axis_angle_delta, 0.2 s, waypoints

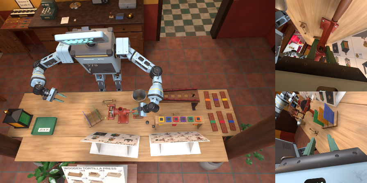R 398 -291 241, 13 80 -58, 69 -50 -53, 40. L 492 328 170, -11 -78 -61, 98 1 -20, 29. Base. Camera 1059 432 1454, -51 -5 -86, -1 100 -5

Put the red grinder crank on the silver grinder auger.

right position: 0.0 0.0 0.0
left position: 0.0 -0.6 0.0; rotation: 0.05 -1.00 -0.06 0.2; gripper: 0.0
base: 0.0 0.0 0.0
